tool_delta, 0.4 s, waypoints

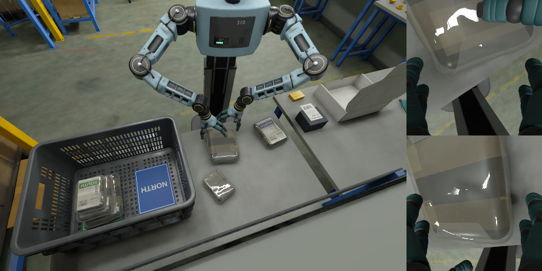R 73 887 575, 35 92 -17, -93 36 9, 112, tips 19 -67 130, 19 67 131, -19 67 131, -19 -67 131. L 156 896 653, -32 95 -8, -94 -30 19, 112, tips 18 66 131, 19 -66 131, -19 -67 131, -19 66 131. Base. Camera 966, 1 84 54, 100 -2 0

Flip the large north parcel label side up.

R491489528500500500500t500499500i500500500m500500500r500500500 L503513530500501499500t500499499i500500500m500500501r500500500 B500500500
